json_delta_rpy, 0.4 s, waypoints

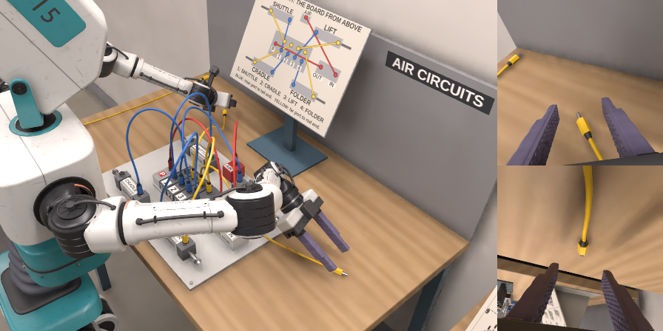R 576 -406 47, 28 -73 -63, 94 35 0, 61. L 743 342 47, 66 47 -59, 57 -82 -1, 61. Base. Camera -70 -924 1000, 45 62 -64, 81 -59 0

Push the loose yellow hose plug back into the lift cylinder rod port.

{"right": {"position": {"x": -0.2, "y": -0.4, "z": -5.9}, "rotation": {"roll": 0.0, "pitch": 0.0, "yaw": 0.5}, "grip": 0.21}, "left": {"position": {"x": -0.9, "y": 0.2, "z": 0.2}, "rotation": {"roll": -0.1, "pitch": -0.1, "yaw": 0.0}}}
